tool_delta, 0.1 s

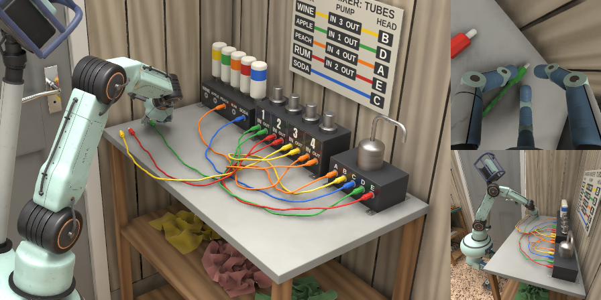R -223 939 1949, -27 68 68, 68 -36 63, 27, tips 0 -21 147, 18 11 147, -19 11 146. Base. Camera 975, 1 48 88, 100 -1 0

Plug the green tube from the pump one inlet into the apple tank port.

R495498508500500500499t500501500i500500499m499501500 B500500500
